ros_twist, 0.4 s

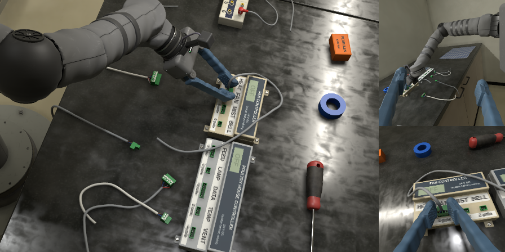R 696 -354 908, 68 -35 -64, -46 -89 0, 19. L 332 123 1189, 5 -100 -7, -92 -2 -38, 124. Camera 416 -922 1858, 16 46 -87, 97 -23 6

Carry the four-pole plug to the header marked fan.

right_twist: {linear: {x: 0.000, y: 0.001, z: -0.015}, angular: {x: -0.02, y: 0.01, z: 0.00}}
right_gripper: {position: 0.000}
left_twist: {linear: {x: 0.000, y: 0.000, z: 0.000}, angular: {x: 0.00, y: 0.00, z: 0.00}}
left_gripper: {position: 0.124}
